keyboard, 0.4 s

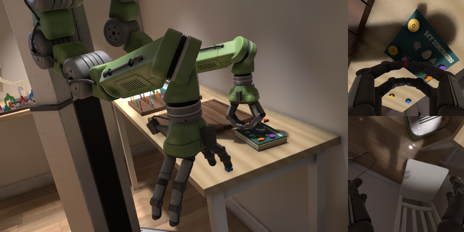R -10 334 503, 0 100 0, 59 0 81, 126, tips 19 -94 133, 18 94 134, -18 95 134, -18 -94 134. L 173 424 964, -5 99 -9, 85 0 -53, 13, tips 19 14 131, 18 -15 131, -18 -6 130, -18 6 130. Base. Camera 454, -5 34 94, 99 16 0

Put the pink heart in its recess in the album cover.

L> d1 f6 q2 x13
